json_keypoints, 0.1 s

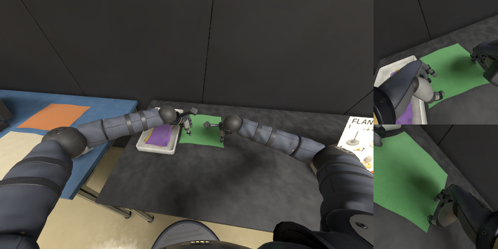R 543 -269 18, -8 -7 -99, 96 -26 -6, 28, tips 15 17 124, 16 77 126, 6 43 74, -10 40 66, -21 39 60. L 572 -94 77, -14 -35 -93, -97 26 5, 28, tips 15 -17 124, 15 -77 126, 6 -44 74, -10 -41 66, -21 -39 60. Base. Head -8 46. Camera 130 -11 580, 69 -10 -72, -14 -99 0
{"right": {"points": [552.4, -261.1, 136.9, 519.8, -262.9, 18.9, 565.7, -275.1, 16.1], "thumb": [15.2, 17.4, 124.3], "index": [15.5, 76.6, 125.8], "middle": [6.2, 43.5, 74.4], "ring": [-9.6, 39.8, 66.1], "little": [-20.9, 38.8, 59.8]}, "left": {"points": [588.8, -52.8, 188.1, 548.9, -88.4, 78.0, 595.3, -100.6, 75.6], "thumb": [15.0, -17.2, 124.5], "index": [14.8, -76.6, 125.7], "middle": [6.4, -43.8, 74.3], "ring": [-9.7, -40.5, 65.6], "little": [-21.3, -39.3, 59.7]}, "base": [0.0, 0.0, 0.000], "head": [-0.141, 0.802]}

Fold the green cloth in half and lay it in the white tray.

{"right": {"points": [547.5, -269.6, 135.7, 514.8, -271.3, 17.8, 560.6, -283.6, 14.8], "thumb": [15.3, 17.3, 124.3], "index": [14.5, 76.5, 124.8], "middle": [6.1, 43.1, 73.7], "ring": [-9.7, 40.2, 65.9], "little": [-21.1, 39.2, 59.5]}, "left": {"points": [588.8, -53.0, 188.0, 548.7, -88.5, 77.9, 595.5, -100.9, 75.5], "thumb": [15.1, -17.5, 124.5], "index": [14.8, -76.7, 125.3], "middle": [6.4, -43.1, 74.7], "ring": [-9.7, -40.6, 65.7], "little": [-21.2, -39.3, 59.3]}}
